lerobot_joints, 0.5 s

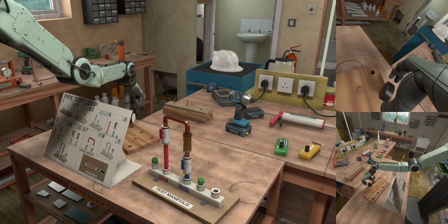R joints 3 43 42 4 -59 -9, 802 -2 967, -17 -2 -99, 98 9 -17, 66, tips 19 14 149, 31 100 150, 8 99 150, -14 49 80. Torso joints 834. Base. Camera -436 -675 1516, 87 33 -37, 35 -94 -2
{"j1.pos": 2.5, "j2.pos": 43.2, "j3.pos": 42.2, "j4.pos": 4.0, "j5.pos": -58.6, "j6.pos": -9.2, "grip.pos": 58, "thumb_x.pos": 19.2, "thumb_y.pos": 13.9, "thumb_z.pos": 148.5, "index_x.pos": 30.9, "index_y.pos": 99.6, "index_z.pos": 150.1, "middle_x.pos": 8.0, "middle_y.pos": 99.3, "middle_z.pos": 150.0, "ring_x.pos": -13.7, "ring_y.pos": 48.6, "ring_z.pos": 79.7, "t1.pos": 834.0, "forward.pos": 0.0, "left.pos": 0.0, "turn_left.pos": 0.0}

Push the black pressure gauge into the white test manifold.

{"j1.pos": 2.6, "j2.pos": 44.6, "j3.pos": 36.0, "j4.pos": 4.2, "j5.pos": -53.6, "j6.pos": -9.6, "grip.pos": 44, "thumb_x.pos": 19.3, "thumb_y.pos": 21.4, "thumb_z.pos": 148.5, "index_x.pos": 30.9, "index_y.pos": 90.1, "index_z.pos": 150.1, "middle_x.pos": 8.0, "middle_y.pos": 89.9, "middle_z.pos": 150.0, "ring_x.pos": -13.7, "ring_y.pos": 48.6, "ring_z.pos": 79.8, "t1.pos": 834.0, "forward.pos": 0.0, "left.pos": 0.0, "turn_left.pos": 0.0}
